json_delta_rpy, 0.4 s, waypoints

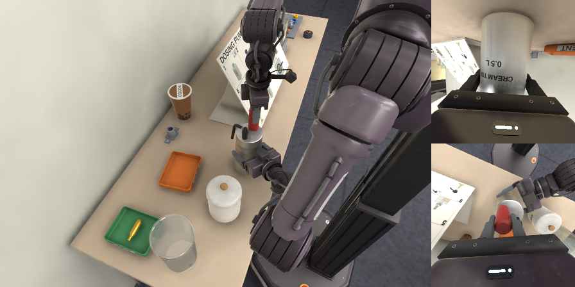R 317 25 250, 0 0 -100, -55 84 0, 33. L 325 43 96, 83 -50 -27, 52 86 0, 89. Base. Camera 105 589 853, 34 -53 -78, -87 -50 -4

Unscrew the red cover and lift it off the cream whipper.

{"right": {"position": {"x": 0.4, "y": -0.1, "z": 0.2}, "rotation": {"roll": 0.0, "pitch": 0.0, "yaw": 0.1}, "grip": 0.21}, "left": {"position": {"x": 0.2, "y": 0.1, "z": -0.6}, "rotation": {"roll": 0.0, "pitch": 0.1, "yaw": -0.1}, "grip": 0.72}, "base": {"forward": -0.1, "left": -0.1, "turn_left": 0.0}}
